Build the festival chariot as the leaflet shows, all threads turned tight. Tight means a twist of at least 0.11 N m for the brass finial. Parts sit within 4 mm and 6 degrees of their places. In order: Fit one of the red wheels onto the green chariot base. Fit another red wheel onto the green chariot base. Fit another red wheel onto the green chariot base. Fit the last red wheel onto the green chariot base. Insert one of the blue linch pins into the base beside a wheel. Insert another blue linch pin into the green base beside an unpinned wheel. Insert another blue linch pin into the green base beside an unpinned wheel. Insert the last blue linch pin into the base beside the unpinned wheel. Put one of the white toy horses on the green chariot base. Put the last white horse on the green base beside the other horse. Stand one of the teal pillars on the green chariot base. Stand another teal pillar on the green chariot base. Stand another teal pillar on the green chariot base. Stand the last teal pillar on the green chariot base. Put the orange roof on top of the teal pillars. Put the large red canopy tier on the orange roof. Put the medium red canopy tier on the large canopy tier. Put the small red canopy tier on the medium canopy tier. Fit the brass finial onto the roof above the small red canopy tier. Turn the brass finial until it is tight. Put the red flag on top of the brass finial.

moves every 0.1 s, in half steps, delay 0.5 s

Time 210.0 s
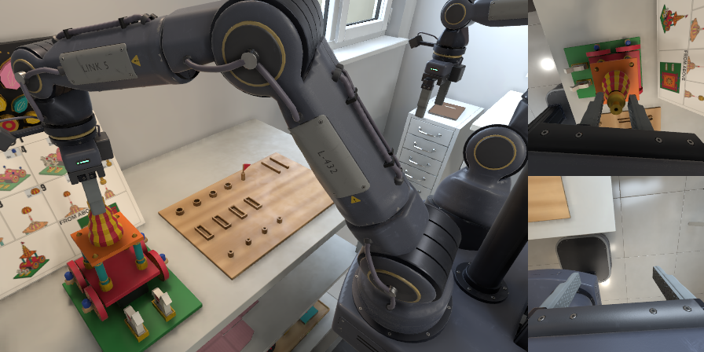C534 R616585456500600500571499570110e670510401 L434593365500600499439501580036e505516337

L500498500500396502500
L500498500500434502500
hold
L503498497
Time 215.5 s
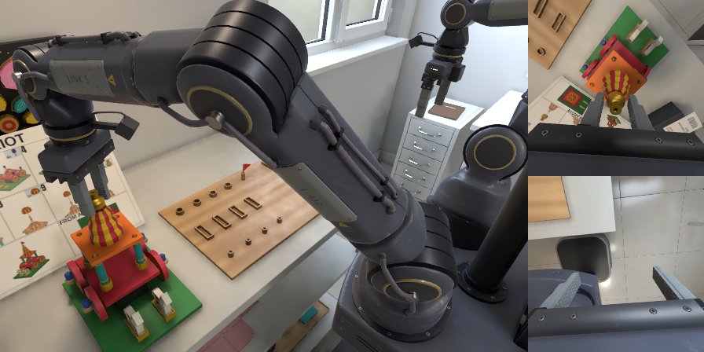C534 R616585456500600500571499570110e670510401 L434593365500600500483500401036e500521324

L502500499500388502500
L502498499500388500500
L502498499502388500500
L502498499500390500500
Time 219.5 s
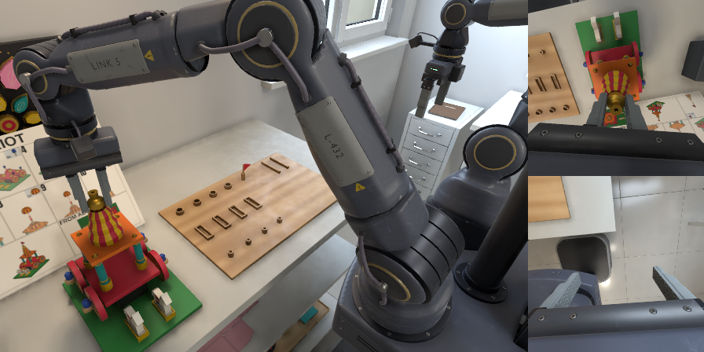C534 R616585456500600500571499570110e670510401 L434593365500600499412499452026e508516345

L502504499500610498500
L502504499499614498500
L502504499499612498500
L502504499499612498500
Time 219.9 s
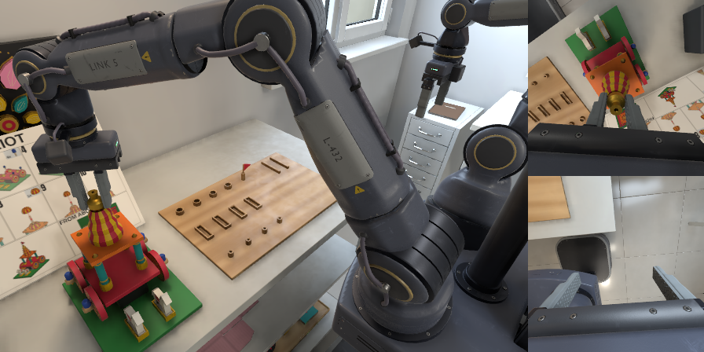C534 R616585456500600500571499570110e670510401 L434593365499600499400499493026e507516343

L503504497498614500500
L503504497498612500500
L502504499499612498500
L502504499498614500500
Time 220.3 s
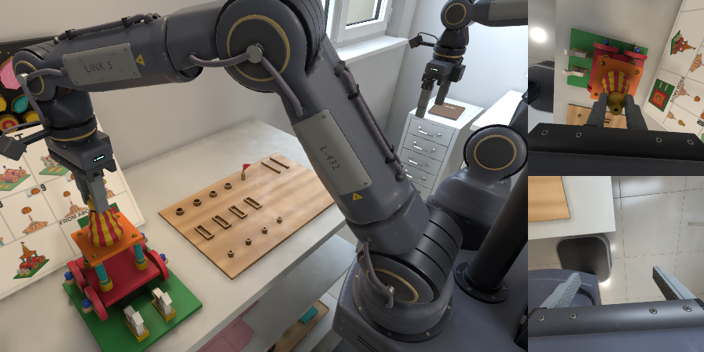C534 R616585456500600500571499570110e670510401 L434593365499600500427500568026e506516339

L503504497498614500500
L503504497498612500500
L500504498498612500500
L500504498498612500500
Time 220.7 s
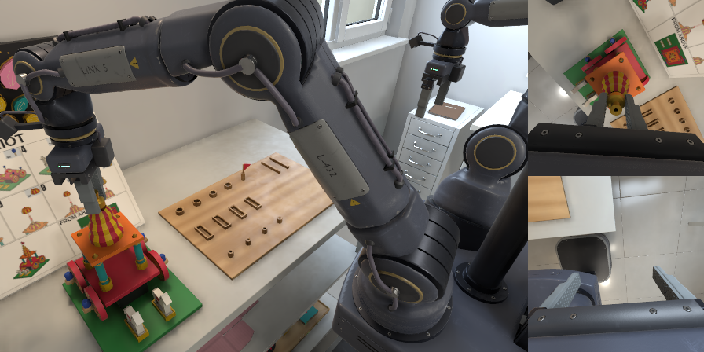C534 R616585456500600500571499570110e670510401 L434593365499600500501500600026e505517335

L501502496498614500500
L503502497498612500500
L503502497498612501500
L503502497498612501500
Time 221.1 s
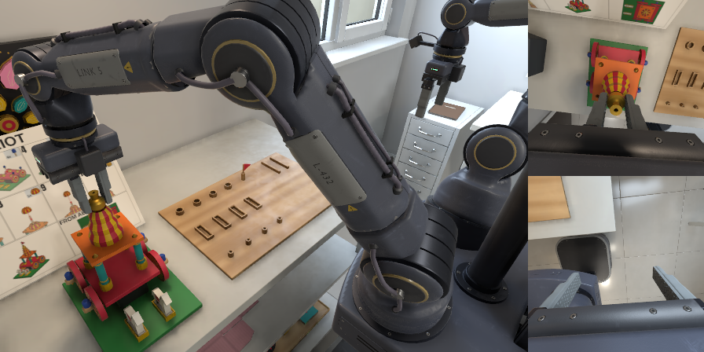C534 R616585456500600500571499570110e670510401 L434593365500600500575500566026e503518332

L500502498500614500500
L500502498500612500500
L502502499500610500500
L502502499498612500500
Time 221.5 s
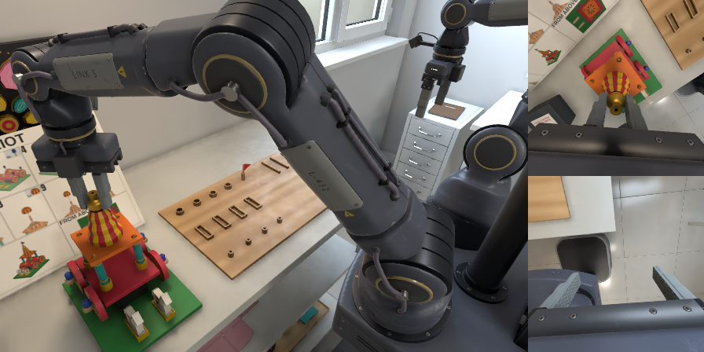C534 R616585456500600500571499570110e670510401 L434593365500600500599500490026e502519329

L502502499498612500500
L500502498500586500500
L500498498500544500500
L502498499498512500510
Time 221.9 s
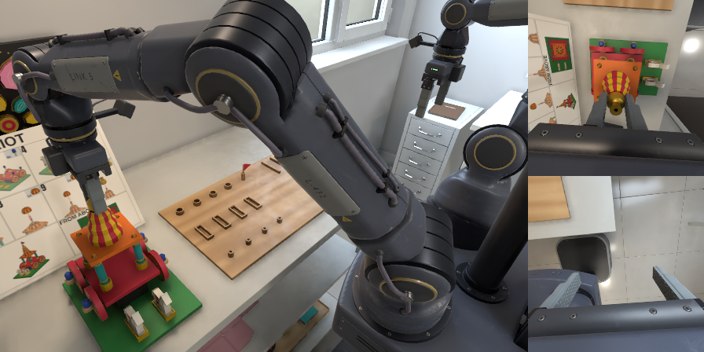C534 R616585456500600500571499570110e670510401 L434593365500600500560500420026e501520326

L502498499
L502498499500500500500
hold
hold
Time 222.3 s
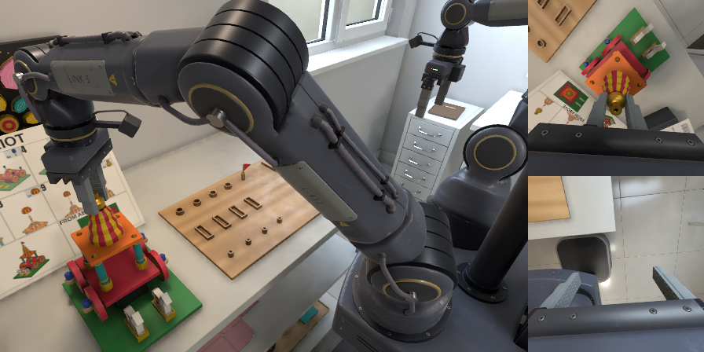C534 R616585456500600500571499570110e670510401 L434594365500600500488500401026e500521324

hold
L502498499500476500500
L502498499500432500500
L502498499500400500500
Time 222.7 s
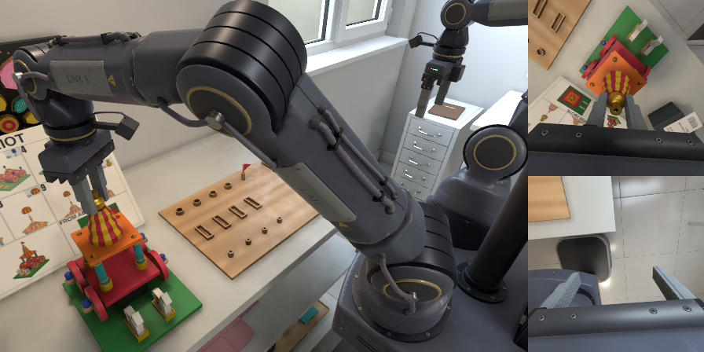C534 R616585456500600500571499570110e670510401 L434593365500600500482499402026e500521324

L502498499500388502500e502496507
L500498498500390502500
L500498498502390500500
L502498500502392500500
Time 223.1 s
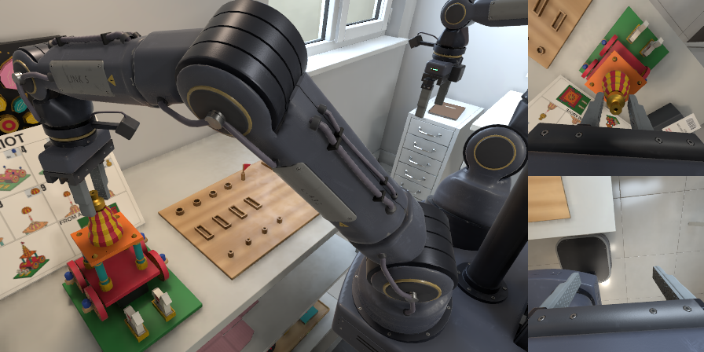C534 R616585456500600500571499570110e670510401 L434593365500600499489499401036e500521324

L502498499500390500500
L502498499500388500500
L502498499500392502500
L502498499500390500500
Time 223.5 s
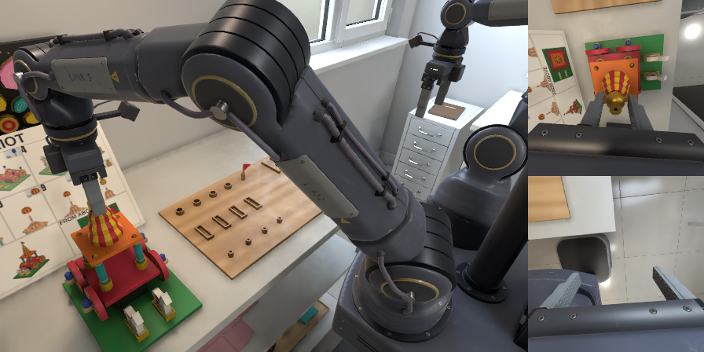C534 R616585456500600500571499570110e670510401 L434593364500600499563499423036e501520326

L502498500500390500500
L502498500500388500500
L502498499500388500500
L502498499500390502500
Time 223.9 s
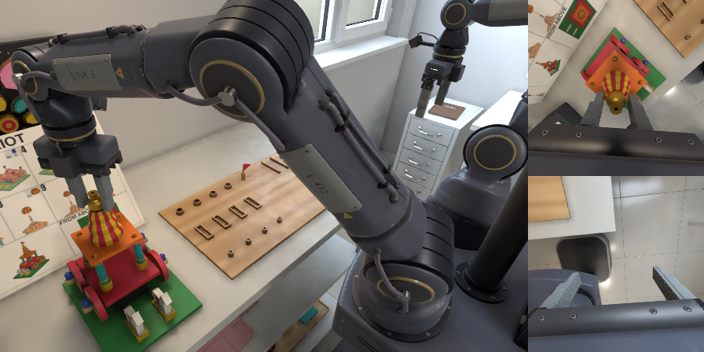C534 R616585456500600500571499570110e670510401 L434593365500600500600500494036e502519329

L502498499500388502500
L502498499502390500500
L502500499502388500500
L502500499500390500500
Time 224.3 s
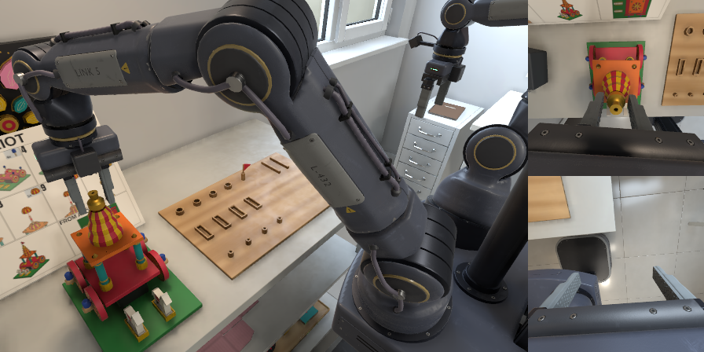C534 R616585456500600500571499570110e670510401 L434593365500600499572500570036e503518332

L502498499500392500500
L500498500500390502500
L500498498500388502500
L502498499502390500500
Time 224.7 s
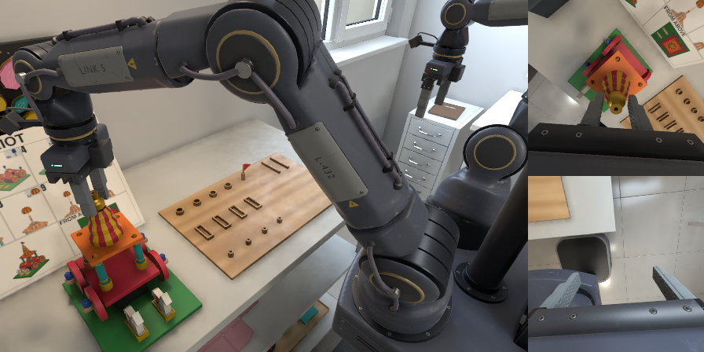C534 R616585456500600500571499570110e670510401 L434593365500600500497500600036e505517335

L502498499502392500500
L502498499500390500500
L502498499500388502500
L502498499500416502500
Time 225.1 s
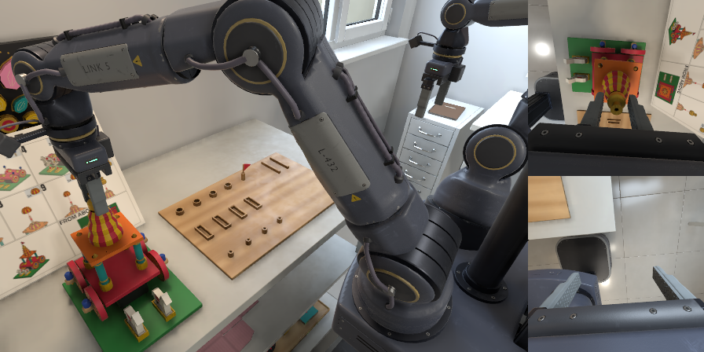C534 R616585456500600500571499570110e670510401 L434593365500600499425500566036e506516339

L502498500500458500500
L500498498500490500500
hold
hold
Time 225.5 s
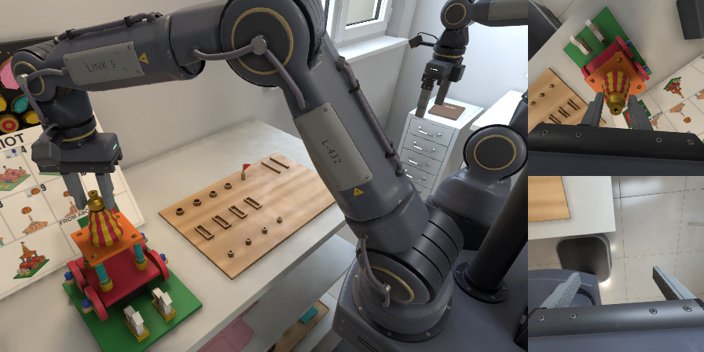C534 R616585456500600500571499570110e670510401 L434593365500600500401500488036e507516343

hold
L502498500500500500464
hold
hold
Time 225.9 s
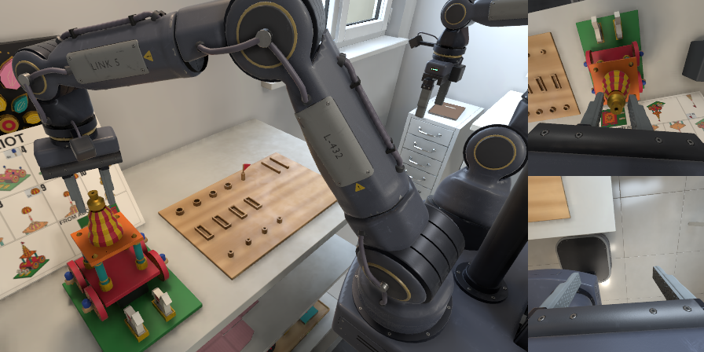C534 R616585456500600500571499570110e670510401 L434593365500600499413500451036e508516345

hold
hold
hold
L502500499
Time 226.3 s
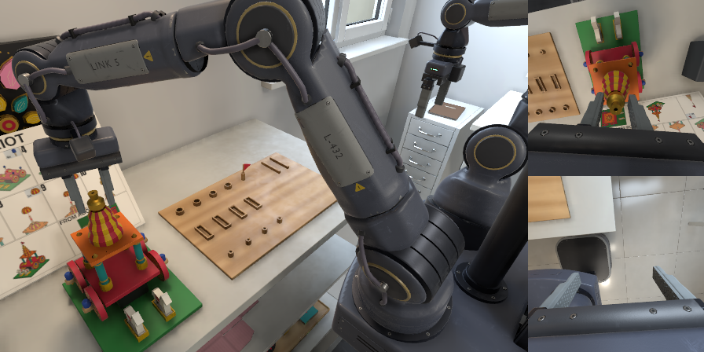C534 R616585456500600500571499570110e670510401 L434593365500600499413499451036e508516345

L502502499
L502506499500508500500
L500506498500546500500
L500506498500588500500
L502506499500608500500
L502506499500610498500
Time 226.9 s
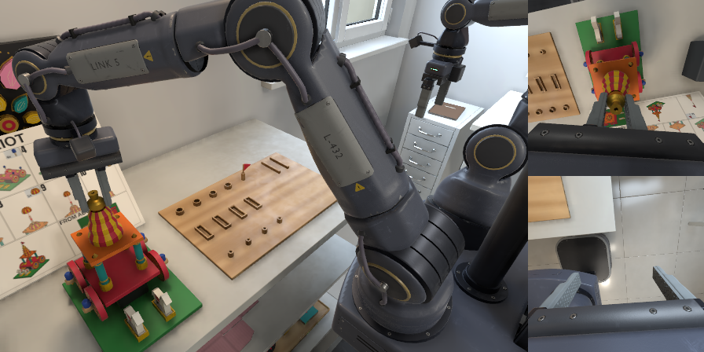C534 R616585456500600500571499570110e670510401 L434593365500600499413499451025e508516345

L500506498500610498500
L502506499500610498500
L502506499498610500500
L502506499498614500500
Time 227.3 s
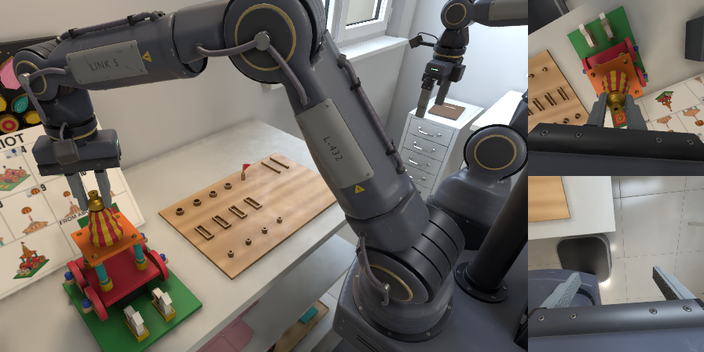C534 R616585456500600500571499570110e670510401 L434593365500600499401499483025e507516344

L503506497499612498500
L503506497499610498500
L502506499499612498500
L502504499498612500500
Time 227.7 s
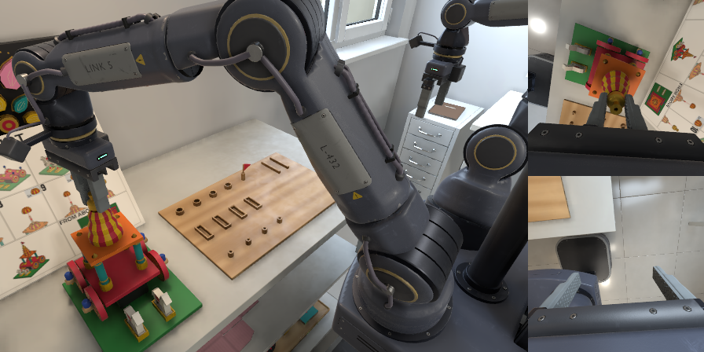C534 R616585456500600500571499570110e670510401 L434593365500600500420500560025e506516339

L500504498498614500500
L501504496498612500500
L503504497498612500500
L502504499498612500500
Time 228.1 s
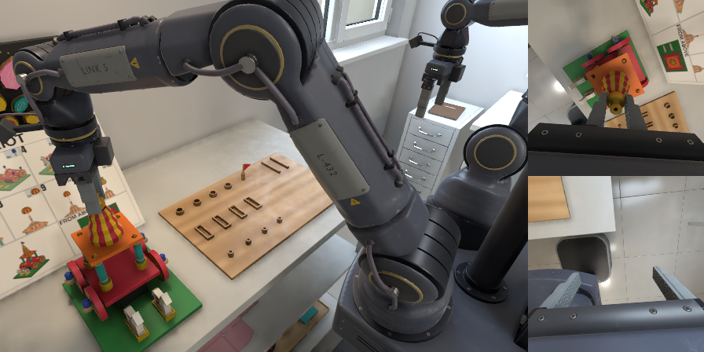C534 R616585456500600500571499570110e670510401 L434593365499600500491500600025e505517336

L500504498498614500500
L500504498498612500500
L503504497500614500500
L502504499500612498500
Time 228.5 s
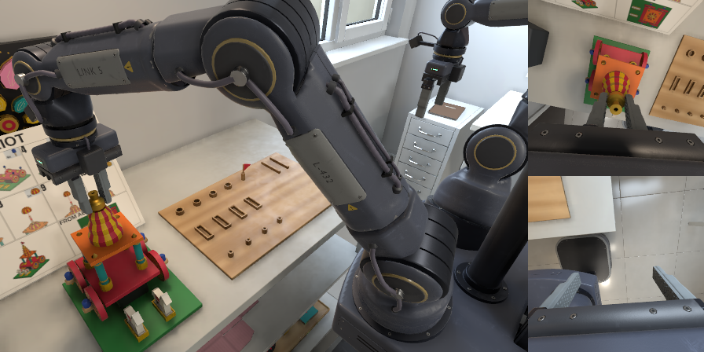C534 R616585456500600500571499570110e670510401 L434593365500600500568500574025e503518332

L502504499499610498500
L500504498498612500500
L503504497500614500500
L503504497498614500500
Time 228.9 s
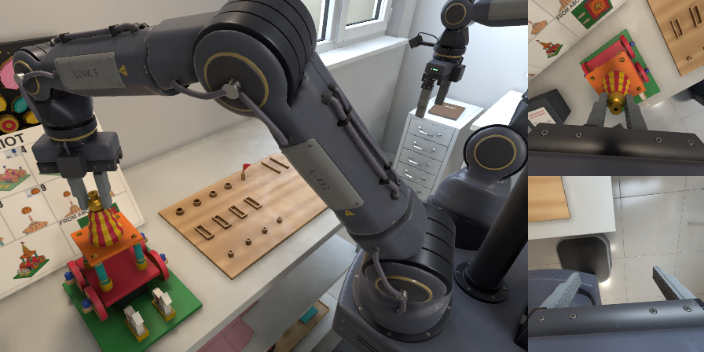C534 R616585456500600500571499570110e670510401 L434594365500600499600500500025e502519330

L502504499498610500500e488512482
L500504498499606498500
L501502496499566498500
L502500499500524500510
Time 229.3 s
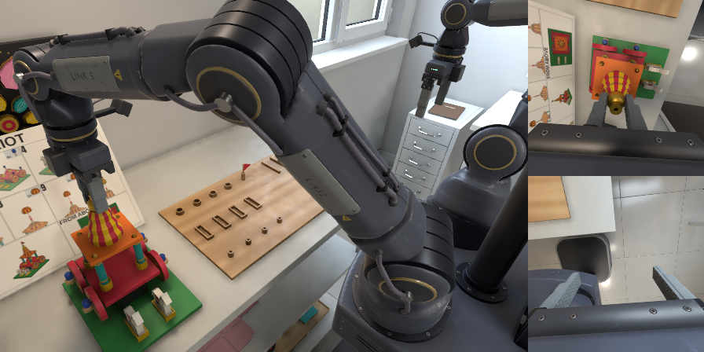C534 R616585456500600500571499570110e670510401 L434594365500600500568500427025e501520327

hold
L502498499
hold
hold
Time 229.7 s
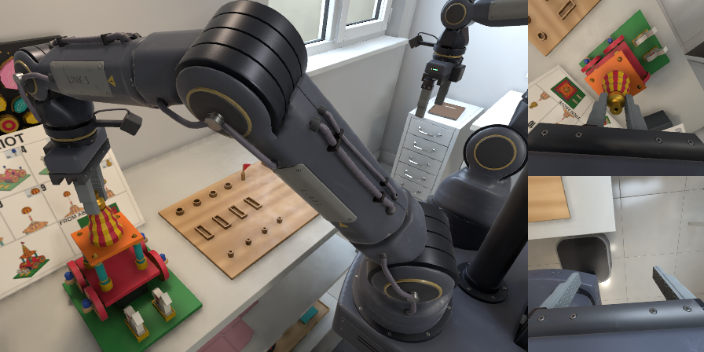C534 R616585456500600500571499570110e670510401 L434594365500600500493500400025e499522323

hold
L502498499500492500500
L502498499500454500500
L502498499500412500500
